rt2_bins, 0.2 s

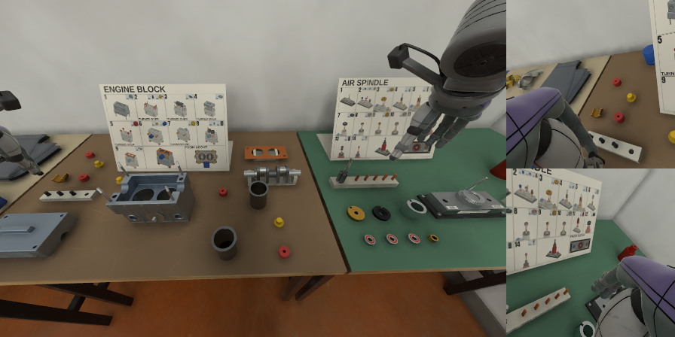R 469 -335 1045, 0 0 -100, 50 -87 0, 96, tips 15 -12 123, 21 106 124, 4 106 125, -12 107 122. L 454 500 995, 0 0 -100, -63 -78 0, 0, tips 15 -38 124, 16 -58 125, 7 -44 63, -10 -43 56. Base. Head 0 45. Camera 183 0 1263, 71 0 -71, 0 -100 0

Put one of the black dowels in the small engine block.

0 128 128 128 128 128 128 0 128 128 128 128 128 128 128 128 128 128 128 128 127 113 136 128 129 121 255 128 128 128 128 128 128 128 128 128 128 128 128 128 128 128 128 128
